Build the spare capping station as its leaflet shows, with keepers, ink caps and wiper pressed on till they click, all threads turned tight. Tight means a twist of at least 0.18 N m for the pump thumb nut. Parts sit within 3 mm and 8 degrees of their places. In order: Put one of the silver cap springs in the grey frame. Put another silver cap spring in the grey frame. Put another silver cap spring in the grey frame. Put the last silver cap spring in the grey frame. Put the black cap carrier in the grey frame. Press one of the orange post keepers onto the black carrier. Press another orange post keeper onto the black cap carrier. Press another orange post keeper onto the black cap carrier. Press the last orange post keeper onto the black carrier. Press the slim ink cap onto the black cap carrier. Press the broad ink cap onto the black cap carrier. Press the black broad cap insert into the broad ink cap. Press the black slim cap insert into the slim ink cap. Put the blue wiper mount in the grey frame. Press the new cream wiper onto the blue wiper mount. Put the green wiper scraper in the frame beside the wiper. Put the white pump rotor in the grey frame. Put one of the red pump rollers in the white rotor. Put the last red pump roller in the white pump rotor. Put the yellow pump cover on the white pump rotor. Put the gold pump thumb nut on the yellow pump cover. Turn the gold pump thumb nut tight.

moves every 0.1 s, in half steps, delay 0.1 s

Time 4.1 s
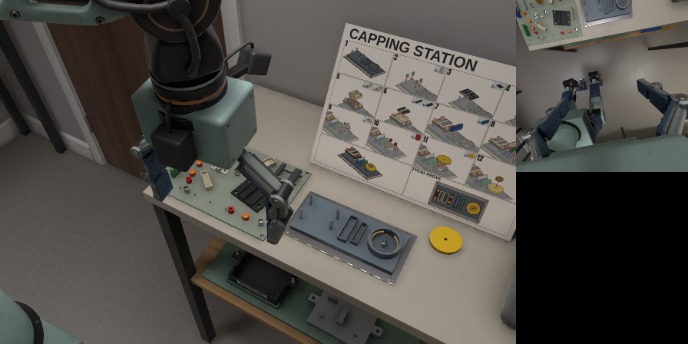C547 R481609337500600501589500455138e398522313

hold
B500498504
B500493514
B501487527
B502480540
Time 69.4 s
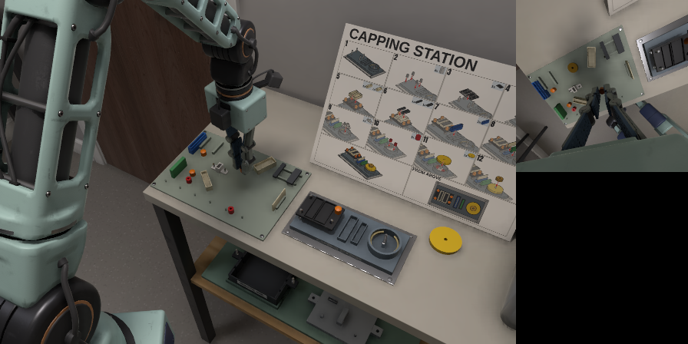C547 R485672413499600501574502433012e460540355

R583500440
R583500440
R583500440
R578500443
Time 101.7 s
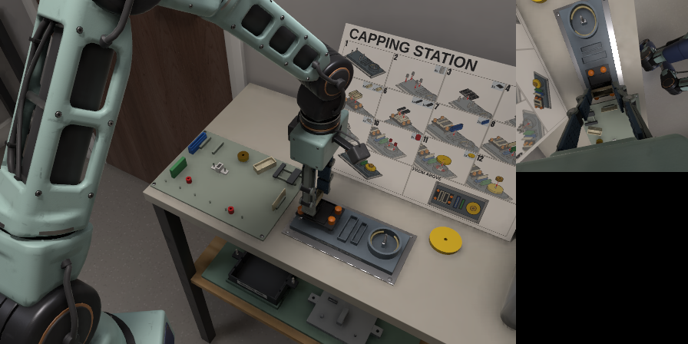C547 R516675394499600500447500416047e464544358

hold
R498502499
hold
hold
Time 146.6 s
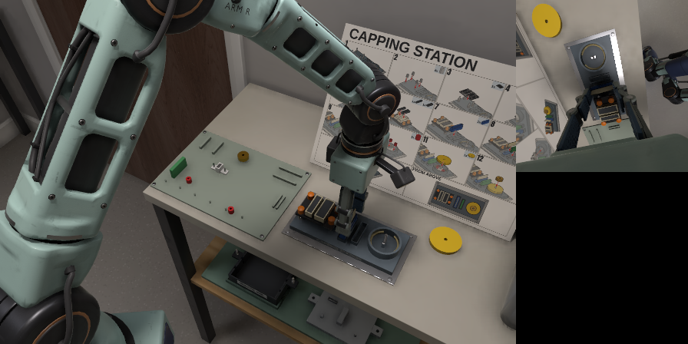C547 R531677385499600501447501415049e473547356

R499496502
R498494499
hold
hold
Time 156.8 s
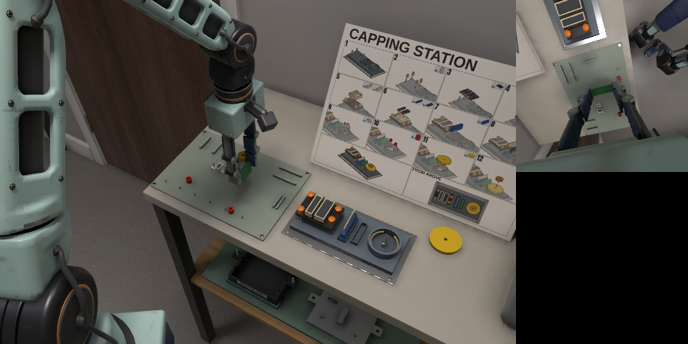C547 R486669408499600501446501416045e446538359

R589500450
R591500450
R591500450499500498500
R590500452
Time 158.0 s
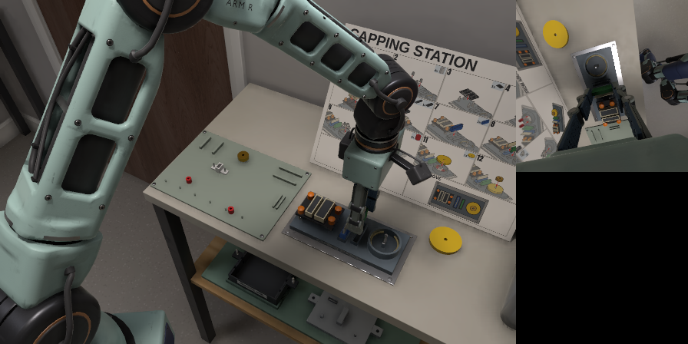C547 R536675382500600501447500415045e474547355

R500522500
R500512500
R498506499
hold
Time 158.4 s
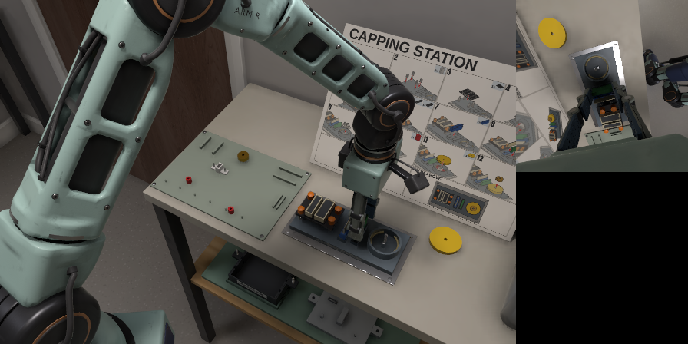C547 R536678382500600501447501415045e475549356

R500502500e504498493
hold
hold
hold
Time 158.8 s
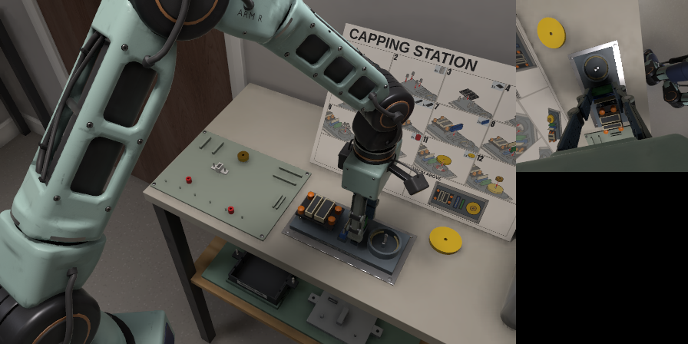C547 R536678382500600501447501415045e476549356

R500504500
R500506500
R500508500
R500506500
R500504500
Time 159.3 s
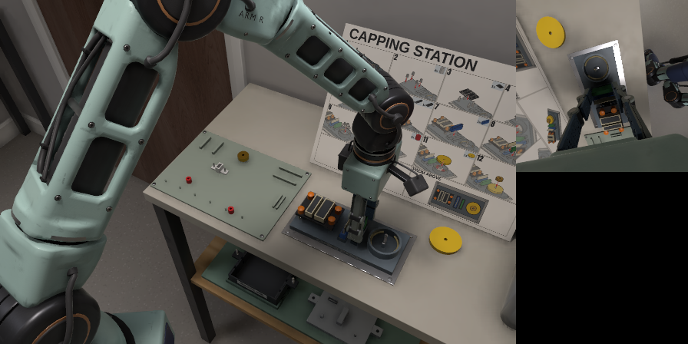C547 R536679382500600501447501415045e477549356

hold
hold
R500504500
R500508500
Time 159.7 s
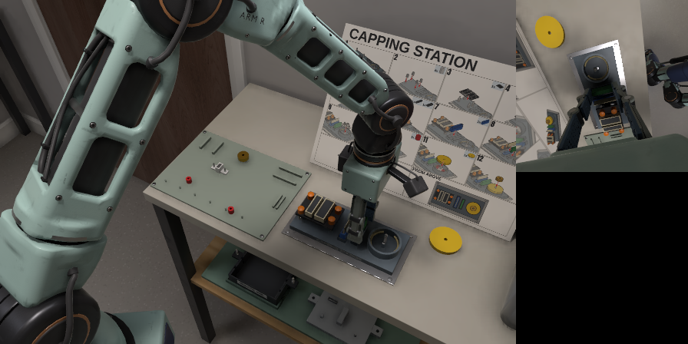C547 R536680382500600501447501415045e477550356

R500508500
R500504500
hold
hold
R500504500500500500510
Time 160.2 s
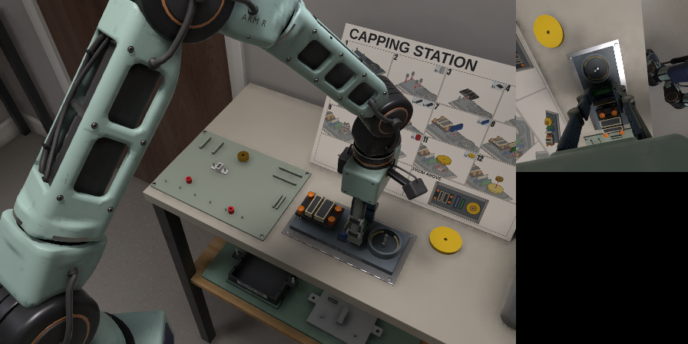C547 R536681382500600501447501415045e477550356

R500504500500500500506
hold
hold
hold
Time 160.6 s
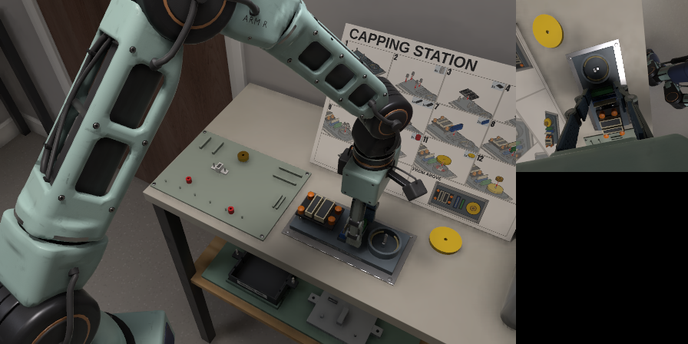C547 R536681382500600501447501415051e477550356

hold
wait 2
R500484500
R497468503
R477462516
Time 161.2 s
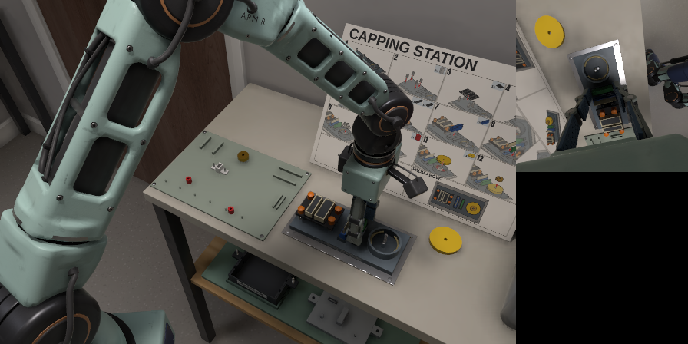C547 R535678382500600501447501415051e476548355

R454468531
R435480546
R425492554499500502472
R419500559
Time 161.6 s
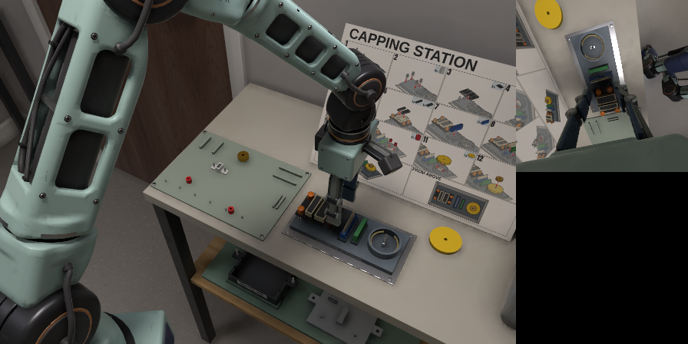C547 R522673391500600501447501415049e466544357

R418500558500500500500
R418500558
R418500558
R420500557
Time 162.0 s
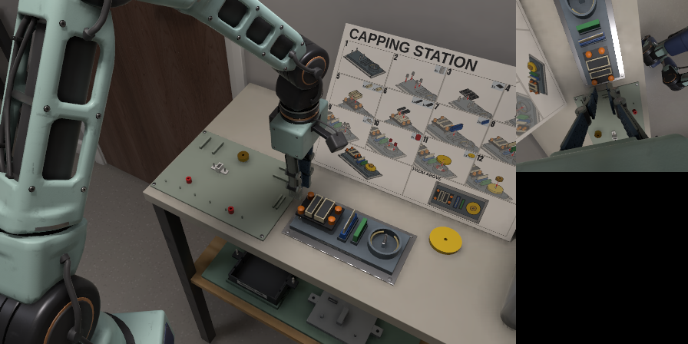C547 R504673404501600501447501415023e456543361

R418500558
R418500558
R419500559
R419500559
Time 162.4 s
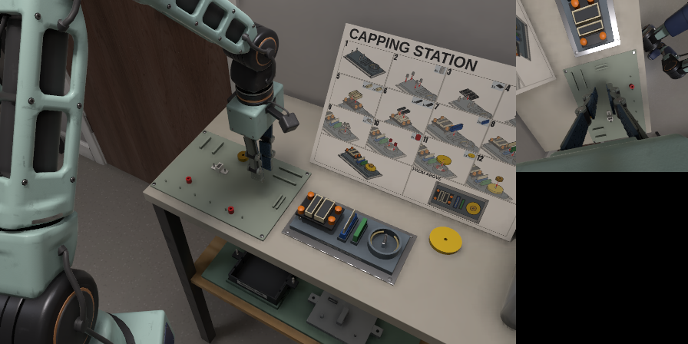C547 R486673416500600501447501415023e446543365

R420502557
R427508553
R440516544
R458526530
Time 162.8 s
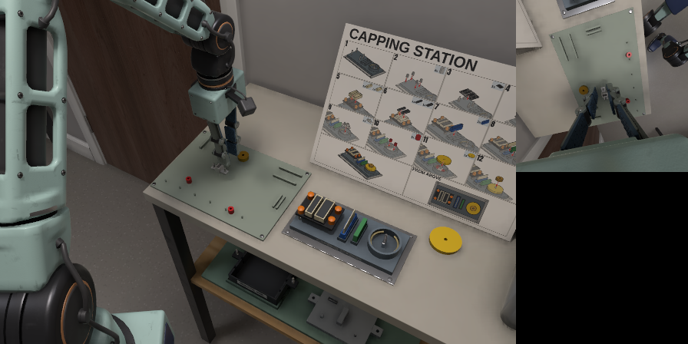C547 R470675427500600500447501415023e438546370

R474530518
R490528508
R498522501
R500514500
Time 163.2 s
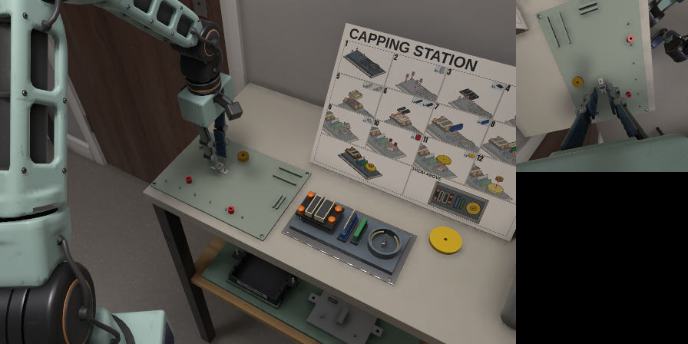C547 R466681430500600501447501415023e437550373

R500508500
hold
hold
R500500500
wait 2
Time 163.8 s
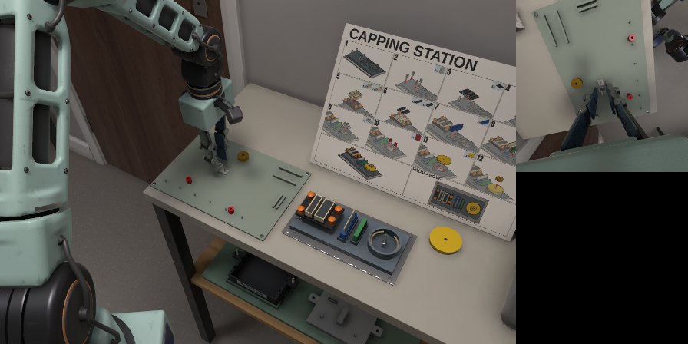C547 R466682430500600501447501415023e437550374

R500508500
R500516500
R500516500
R500512500
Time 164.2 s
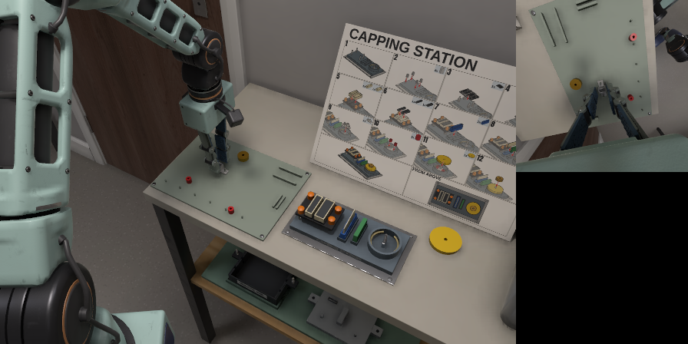C547 R466685430500600501447501415023e437552375

R500508500
R500506500
hold
hold
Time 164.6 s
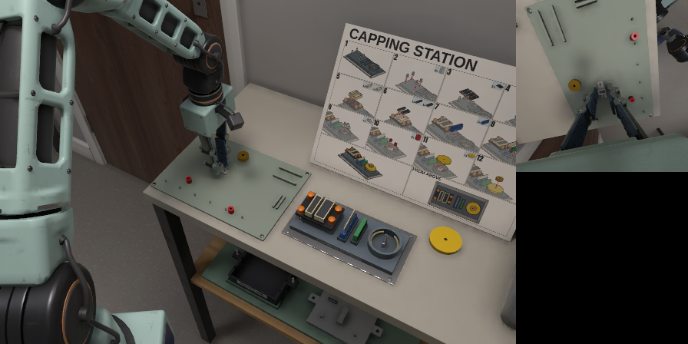C547 R466686430500600501447501415023e437552376

R500500500500500500487
hold
hold
hold
hold
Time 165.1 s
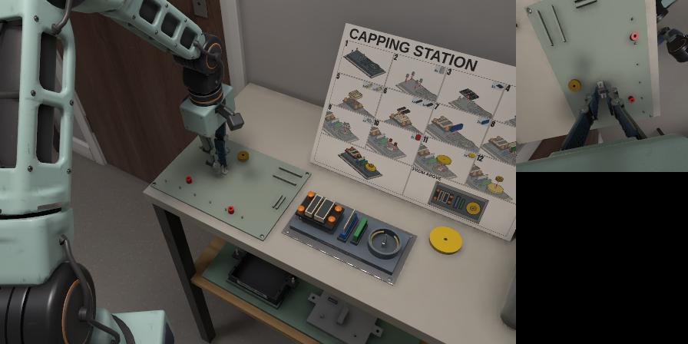C547 R466686430500600501447501415016e437552376

R500500500500500500493
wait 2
R500484500
R502464499
R515444490
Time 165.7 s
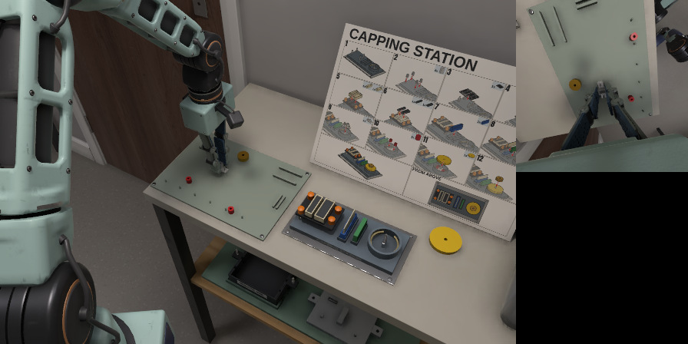C547 R467682430500600501447501415016e437550374

R529438479
R552448462
R572468449
R582488444
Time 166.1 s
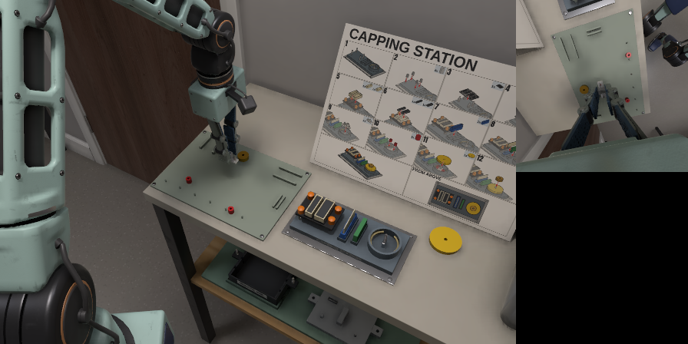C547 R477671422500600501447501415016e441543366

R584496442
R583500440
R583500440
R582500442
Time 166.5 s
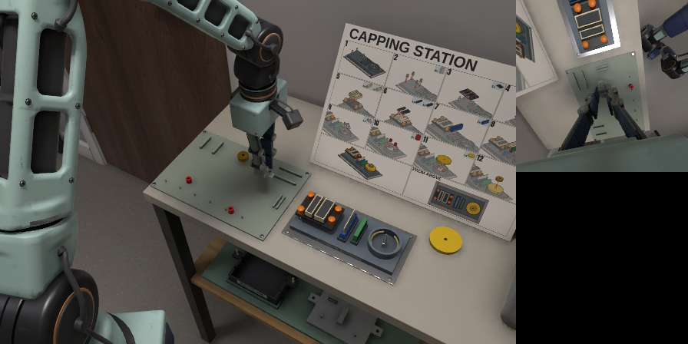C547 R496671409500600501447501415016e451542362

R582500442
R585500441
R582500442
R584500442
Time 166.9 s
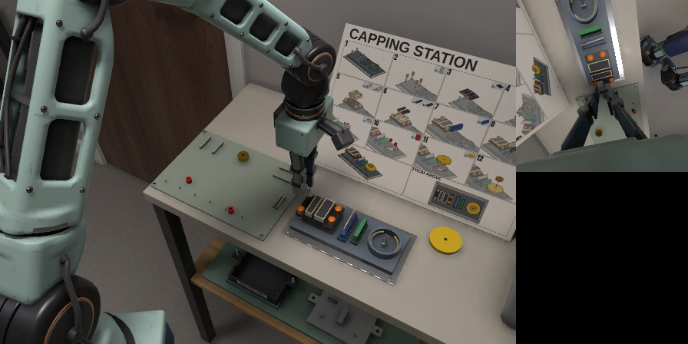C547 R515671397500600501447501415016e461542358

R584500442499500498500e551508481
R585500441e551510479
R582500442e548514482
R572500449
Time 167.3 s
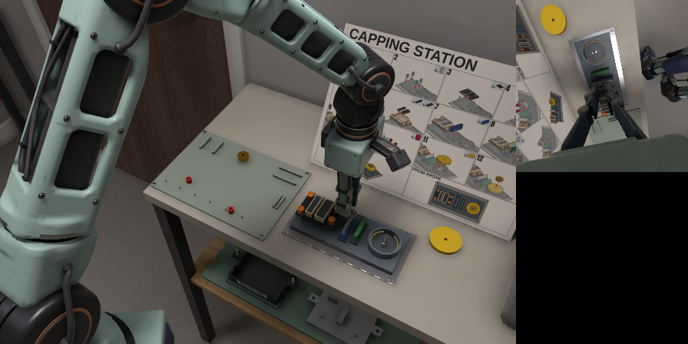C547 R533671384500600501447501415016e472545354

R565500454
R551500464
R539502473
R521508485
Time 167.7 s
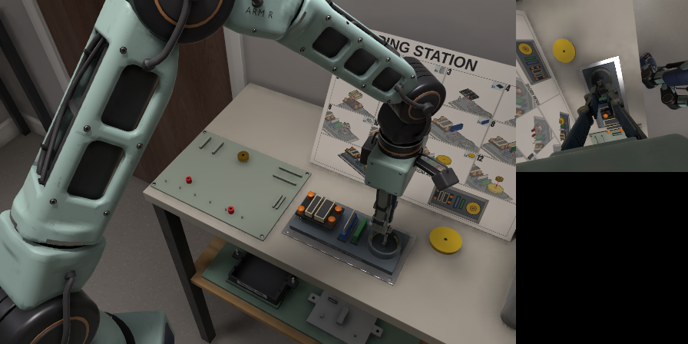C547 R545671376500600501447501415016e479548352

R507512496
R500512500
R498508499
R500504500
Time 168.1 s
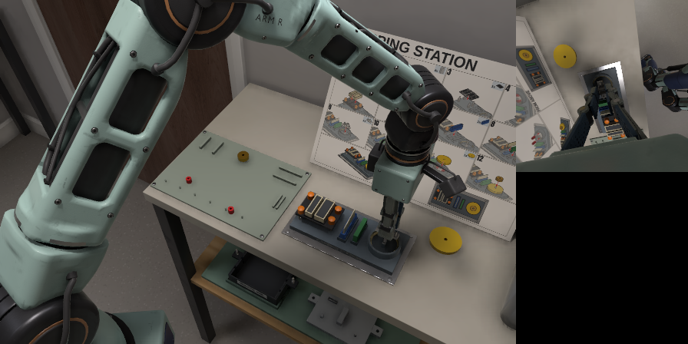C547 R546673375501600500447501415016e480549352

hold
hold
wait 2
R500504500
R500508500
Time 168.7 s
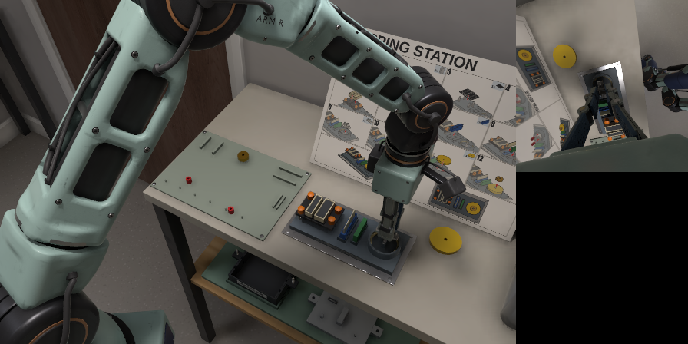C547 R546674375501600500447501415016e480549352

R500508500
R500506500
hold
hold
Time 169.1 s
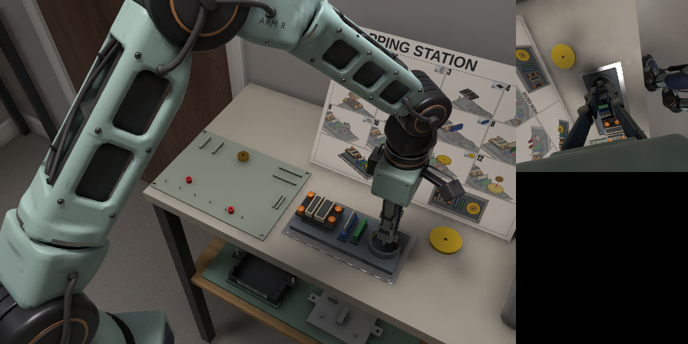C547 R546675375501600500447501415016e481550353

R499500502
hold
R500502500
R500508500
R500516500
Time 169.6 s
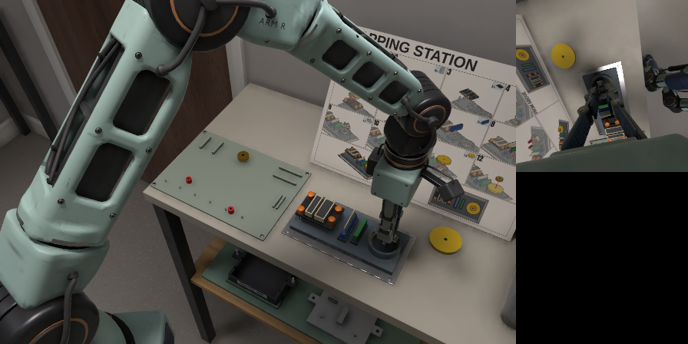C547 R546676375501600500447501415016e481550353

R500518500
R500518500
R500514500
R500510500
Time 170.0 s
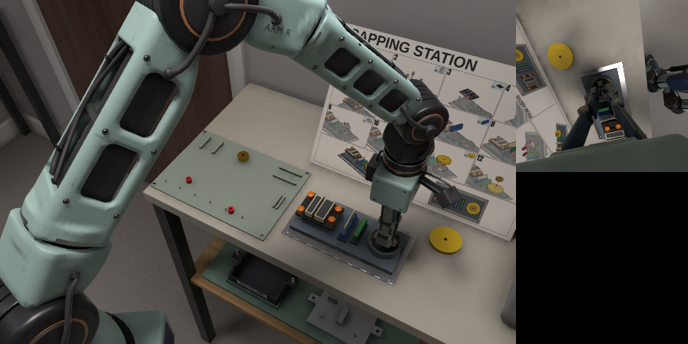C547 R546680375501600500447501415016e482552354

R500508500
R500506500
hold
hold
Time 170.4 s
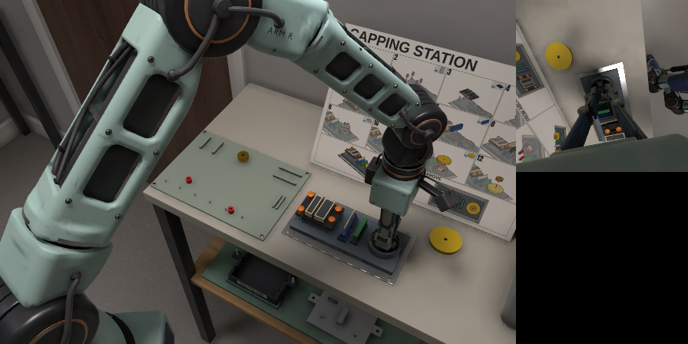C547 R546681375501600500447501415016e483553354

R500506500
R500510500
R500510500
R500506500
hold
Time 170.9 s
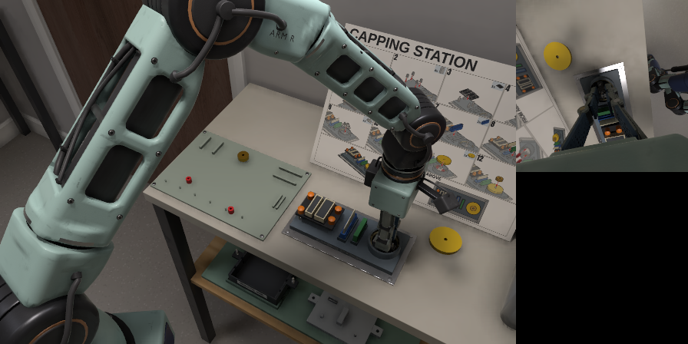C547 R546683375501600500447501415016e483554355

hold
hold
R502500501500500500510
R502500501500500500504
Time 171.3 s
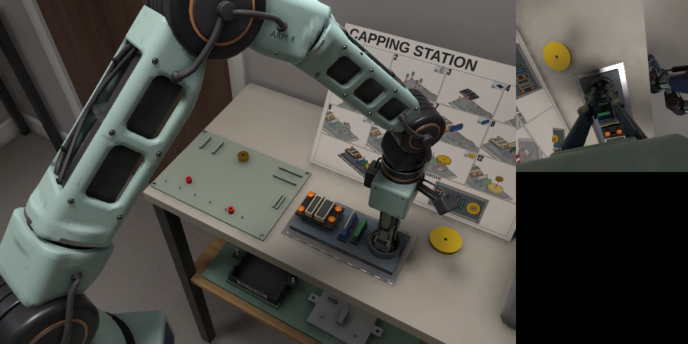C547 R546683375501600500447501415019e484554355

R500500500
hold
hold
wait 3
R500482500
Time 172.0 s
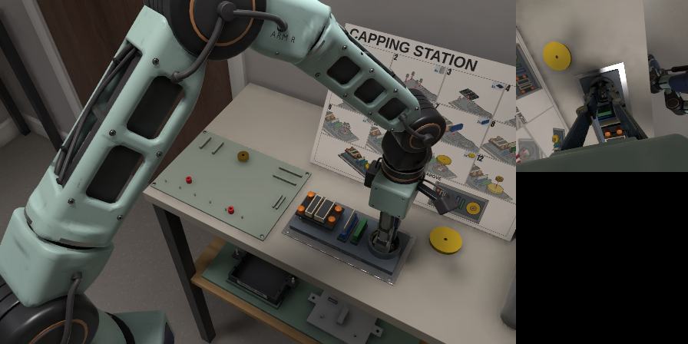C547 R546683375501600500447501415020e484554355

R496464501
R475456508
R449460519499498502500
R424474529499496502500
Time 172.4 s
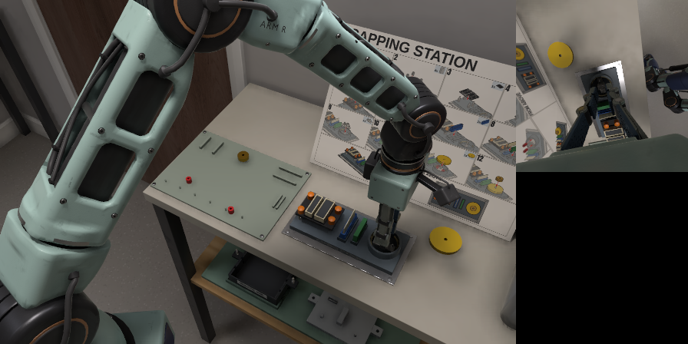C547 R542675377501600501447501415020e477548353

R407490535500494500497
R401500535500492500500
R401500537499492502500
R401500537499492502500
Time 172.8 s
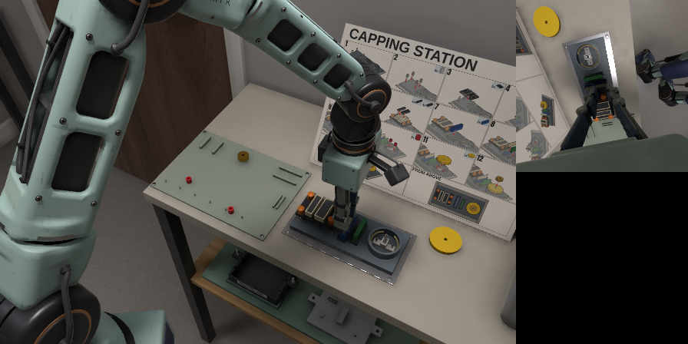C547 R522673384501600501451501413020e465541354

R399500536499492502500
R399500536499492502500
R403500535499494502500
R399502536500494500500
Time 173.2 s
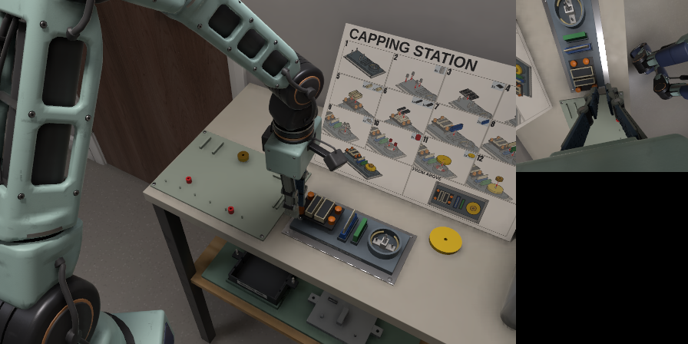C547 R500673392500600500457501410017e453537354

R401504535500492500500
R412510532501494502500
R426518527501496502500
R449528519499496502500
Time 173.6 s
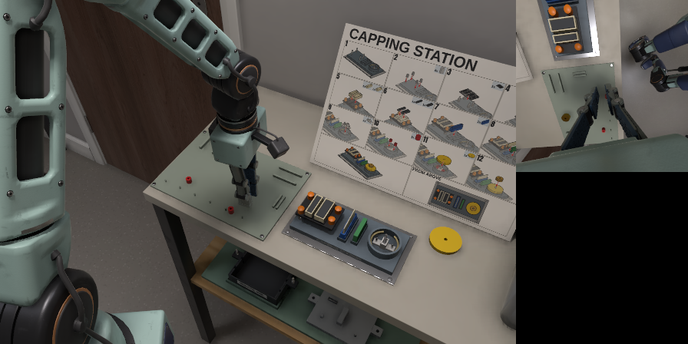C547 R479675399500600501461501408017e444536356

R470536510
R488532505
R498522501
R500514500
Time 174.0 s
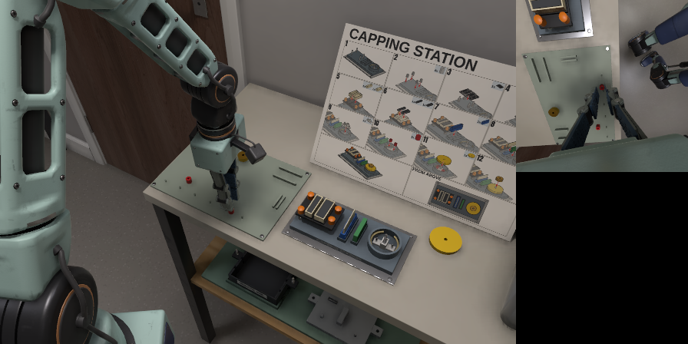C547 R474681401500600500462500407017e444539361

R502508501
hold
hold
R500500500
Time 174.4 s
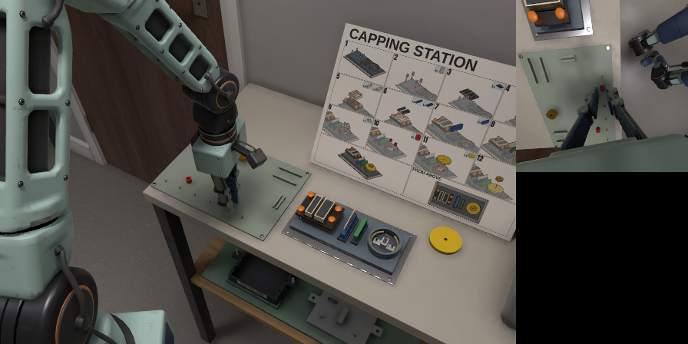C547 R474683401500600501462500407017e445540361

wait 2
R500508500
R500516500
R500516500
R500512500
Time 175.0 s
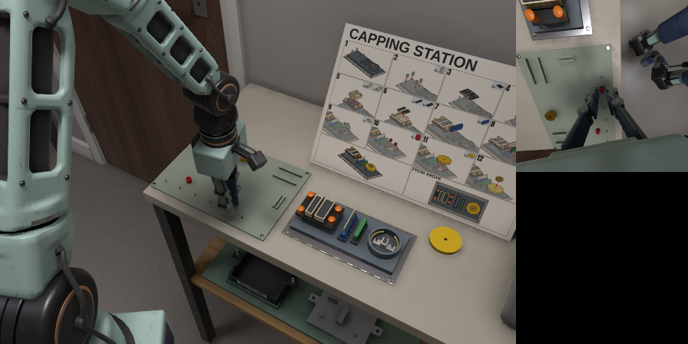C547 R474685401500600500462500408017e445541363

R500508500
R500506500
hold
hold
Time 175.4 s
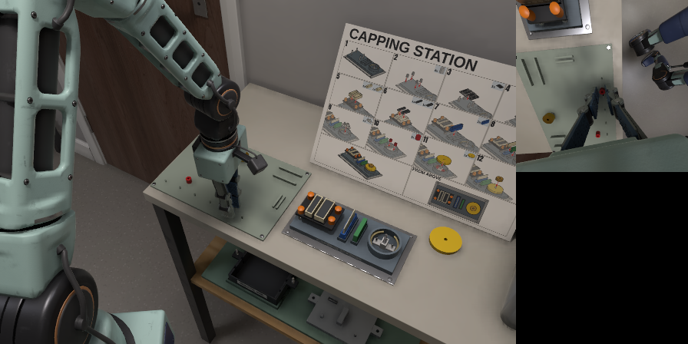C547 R474687401500600500462500407017e446542364

R500500500500500500490
hold
hold
hold
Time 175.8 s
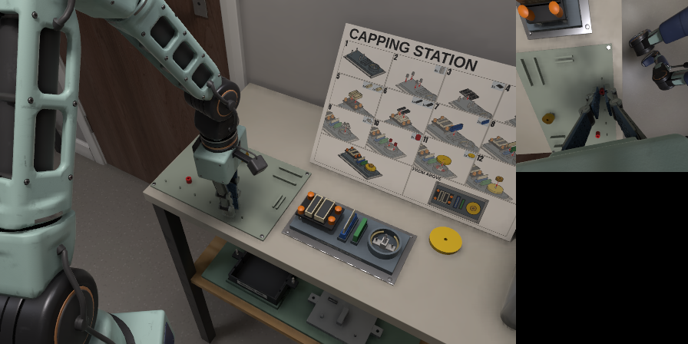C547 R474687401500600500462500407012e446542364

hold
R500500500500500500495
hold
hold
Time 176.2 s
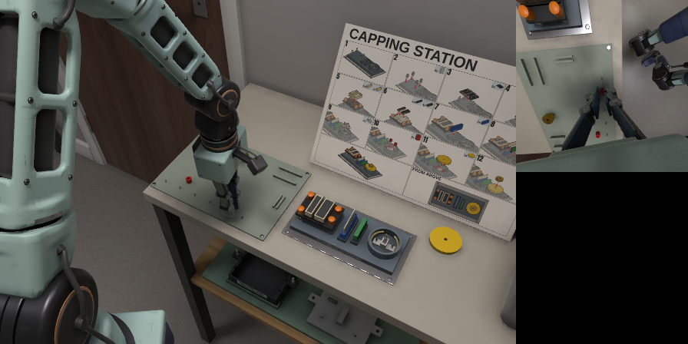C547 R474687401500600500462500407011e446542364

R500484500
R502464499
R514446494
R535438487
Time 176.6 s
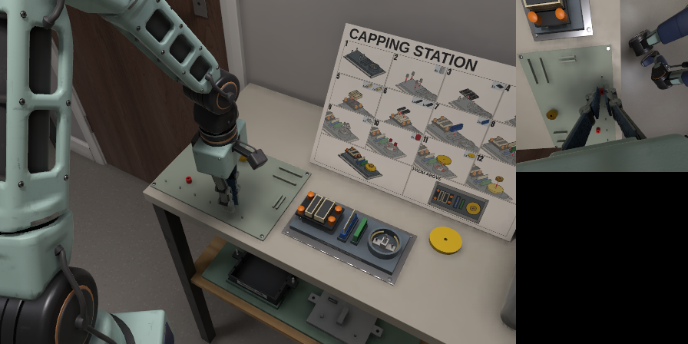C547 R475680400500600501462501407011e444538359

R560450477
R581470470
R592488467
R595496466
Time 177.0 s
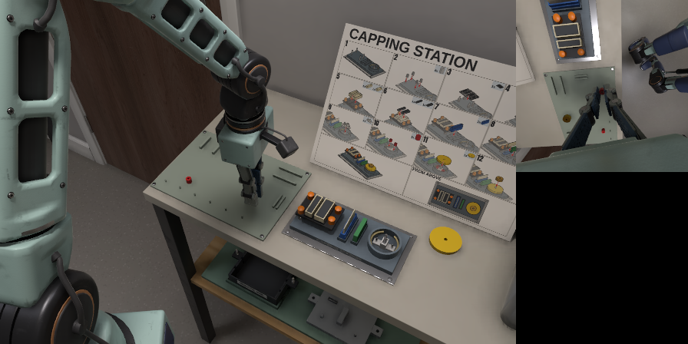C547 R492672394499600501462500407011e450536354

R593500464
R595502464
R595500464
R595500464501500498500e555516490
